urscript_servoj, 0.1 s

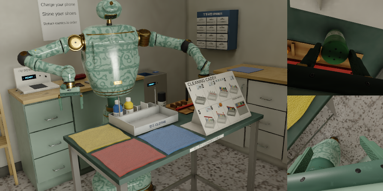R joints 13 81 -45 140 72 -87 103, 273 -333 114, 16 -4 -99, -29 -96 0, 110. L joints 65 66 -80 80 105 -84 54, 455 474 98, 1 0 -100, 26 -97 0, 64. Torso joints 413. Base. Camera 1879 -486 610, -90 35 -27, 37 93 -5
servoj([0.2211, 1.4067, -0.7782, 2.4419, 1.2503, -1.5197, 1.8059]) # right
rq_move(0) # right
servoj([1.1308, 1.1432, -1.4006, 1.3921, 1.8317, -1.4678, 0.9477]) # left
rq_move(106) # left
set_torso([0.413])
set_base([0.000, 0.000, 0.0000])

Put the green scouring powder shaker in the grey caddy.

servoj([1.1314, 1.1457, -1.4006, 1.3963, 1.8325, -1.4693, 0.9501]) # left
rq_move(114) # left
set_base([0.000, 0.000, 0.0004])
